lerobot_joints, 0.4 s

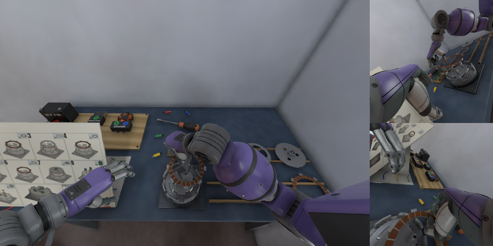R joints 30 25 -34 135 17 -88 20, 378 -50 96, 5 2 -100, 88 48 6, 7, tips 18 31 107, 19 60 108, 6 45 62, -10 43 56. L joints -9 62 -6 143 53 -31 -7, 310 128 116, 25 -30 -92, -58 71 -39, 70, tips 15 -4 125, 21 -89 125, 4 -89 125, -12 -90 122. Torso joints 488. Base. Camera 132 -20 539, 65 -17 -74, -25 -97 0
{"right_j1.pos": 29.5, "right_j2.pos": 24.7, "right_j3.pos": -34.1, "right_j4.pos": 134.7, "right_j5.pos": 17.2, "right_j6.pos": -88.0, "right_j7.pos": 20.1, "right_grip.pos": 7, "right_thumb_x.pos": 18.4, "right_thumb_y.pos": 31.3, "right_thumb_z.pos": 106.9, "right_index_x.pos": 19.0, "right_index_y.pos": 60.4, "right_index_z.pos": 107.7, "right_middle_x.pos": 6.4, "right_middle_y.pos": 45.3, "right_middle_z.pos": 62.5, "right_ring_x.pos": -10.0, "right_ring_y.pos": 42.7, "right_ring_z.pos": 55.7, "left_j1.pos": -8.6, "left_j2.pos": 62.1, "left_j3.pos": -6.1, "left_j4.pos": 142.6, "left_j5.pos": 53.2, "left_j6.pos": -30.8, "left_j7.pos": -7.0, "left_grip.pos": 73, "left_thumb_x.pos": 15.0, "left_thumb_y.pos": -4.3, "left_thumb_z.pos": 124.6, "left_index_x.pos": 21.0, "left_index_y.pos": -89.2, "left_index_z.pos": 125.4, "left_middle_x.pos": 4.1, "left_middle_y.pos": -89.0, "left_middle_z.pos": 125.3, "left_ring_x.pos": -12.4, "left_ring_y.pos": -90.2, "left_ring_z.pos": 121.6, "t1.pos": 488.2, "forward.pos": 0.0, "left.pos": 0.0, "turn_left.pos": 0.0}

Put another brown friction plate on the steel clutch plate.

{"right_j1.pos": 28.8, "right_j2.pos": 22.3, "right_j3.pos": -38.3, "right_j4.pos": 136.4, "right_j5.pos": 13.3, "right_j6.pos": -89.9, "right_j7.pos": 21.1, "right_grip.pos": 0, "right_thumb_x.pos": 18.4, "right_thumb_y.pos": 37.7, "right_thumb_z.pos": 102.7, "right_index_x.pos": 20.0, "right_index_y.pos": 52.3, "right_index_z.pos": 103.8, "right_middle_x.pos": 6.5, "right_middle_y.pos": 44.9, "right_middle_z.pos": 62.8, "right_ring_x.pos": -10.0, "right_ring_y.pos": 42.3, "right_ring_z.pos": 56.0, "left_j1.pos": -8.6, "left_j2.pos": 62.0, "left_j3.pos": -6.2, "left_j4.pos": 142.6, "left_j5.pos": 53.1, "left_j6.pos": -30.8, "left_j7.pos": -7.0, "left_grip.pos": 73, "left_thumb_x.pos": 15.2, "left_thumb_y.pos": -4.8, "left_thumb_z.pos": 124.8, "left_index_x.pos": 20.9, "left_index_y.pos": -89.7, "left_index_z.pos": 125.3, "left_middle_x.pos": 4.1, "left_middle_y.pos": -89.9, "left_middle_z.pos": 125.3, "left_ring_x.pos": -12.5, "left_ring_y.pos": -90.4, "left_ring_z.pos": 121.6, "t1.pos": 488.2, "forward.pos": -0.1, "left.pos": 0.0, "turn_left.pos": 0.0}
